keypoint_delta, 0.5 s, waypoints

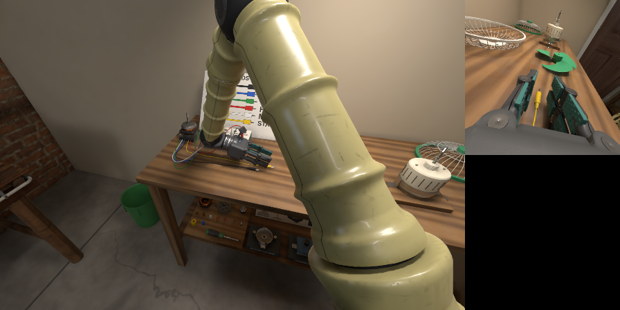R 129 463 587, 93 31 -21, -22 -1 -97, 30. Head -21 37. Camera 510, 0 61 80, 100 0 0

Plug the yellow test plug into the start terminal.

R500511500497499487503499515 E501500
